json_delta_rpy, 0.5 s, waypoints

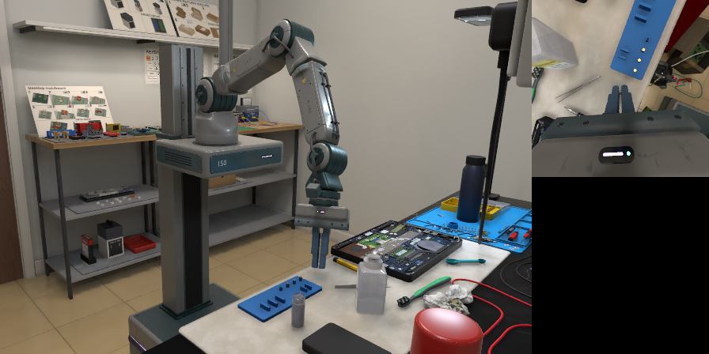R 665 -199 39, 20 -30 -93, -89 -45 -4, 4. Base. Camera 1150 -848 409, -69 69 -23, 70 71 2

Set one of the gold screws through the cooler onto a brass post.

{"arm": {"position": {"x": -3.7, "y": 3.5, "z": 4.2}, "rotation": {"roll": -18.6, "pitch": -8.9, "yaw": 6.8}, "grip": 0.05}}
